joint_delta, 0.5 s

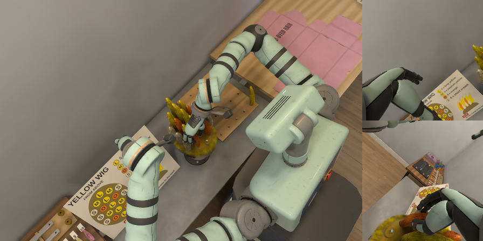R joints 110 39 -60 110 122 -79 45, 361 92 363, -6 -3 -100, 20 98 -4, 21, tips 13 24 104, 20 57 105, 5 58 106. L joints 132 92 -66 108 146 -124 92, 420 276 540, 0 0 -100, -100 0 0, 81, tips 13 10 103, 18 -89 104, 3 -90 105. Torso joints 189. Base. Camera 93 340 1302, 34 -26 -91, -78 -61 -12

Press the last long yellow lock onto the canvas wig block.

R478642541650550504527506t500496500i500503500m500501499 L500499500500500500501500 B500500500
